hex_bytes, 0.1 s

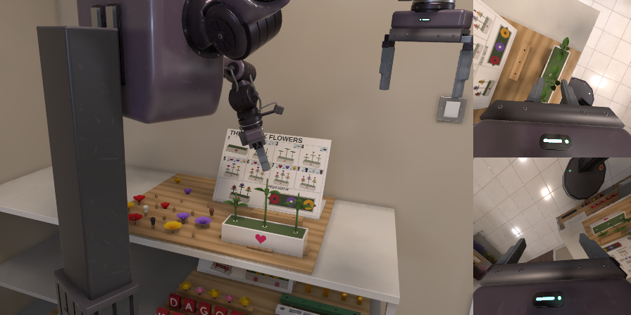R 313 65 660, 0 100 0, -70 0 71, 110. L 95 348 1082, 35 94 -1, -3 0 -100, 35. Base. Camera 622, 1 29 96, 100 -3 0

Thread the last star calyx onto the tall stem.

8008008008008008000007E0804862800800800B3F800800800
